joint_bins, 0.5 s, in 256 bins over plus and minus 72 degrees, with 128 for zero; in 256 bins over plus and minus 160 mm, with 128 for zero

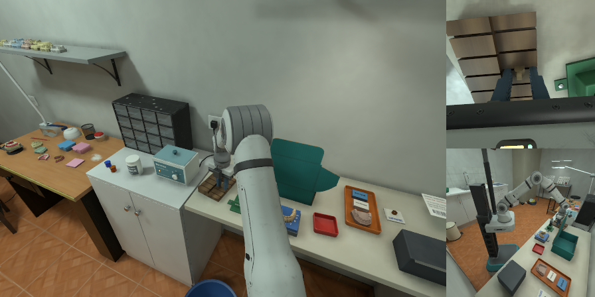R joints 8 43 89 0 47 -136, 657 -87 31, 1 0 -100, -79 -61 -1, 26. Torso joints 493. Base. Camera 8 122 692, 79 -26 -56, -31 -95 0

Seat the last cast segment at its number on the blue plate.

128 128 128 128 128 128 38 128 128 128 128
